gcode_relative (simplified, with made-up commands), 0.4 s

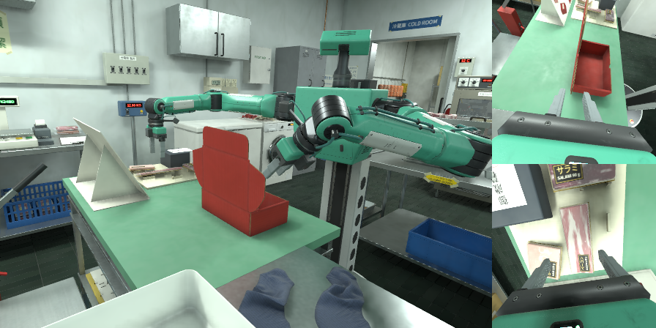R 543 -622 113, 0 0 -100, 14 99 0, 95. L 678 128 219, -9 -69 -72, -99 13 0, 35. Base. Camera 1260 537 427, -73 -63 -26, -66 75 4

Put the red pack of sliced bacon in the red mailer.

T1 G91 G1 X-7.5 Y2.6 Z-15.5 A6.2 B-0.9 C-0.8 S88.1
T2 G91 G1 X0.2 Y0.3 Z-0.1
